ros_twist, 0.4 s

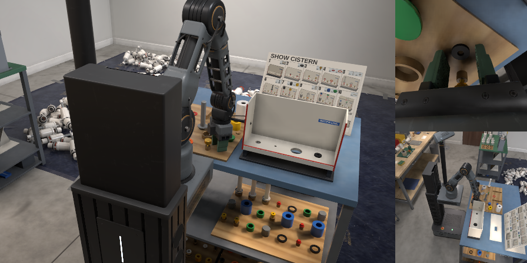R 359 -71 26, 0 0 -100, -77 -64 0, 42. Base. Camera -730 -365 701, 83 29 -48, 35 -94 3

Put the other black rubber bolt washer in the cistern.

twist: {linear: {x: -0.002, y: 0.000, z: -0.004}, angular: {x: 0.00, y: 0.00, z: 0.00}}
gripper: {position: 0.014}
cmd_vel: {linear: {x: 0.000, y: 0.000}, angular: {z: 0.000}}
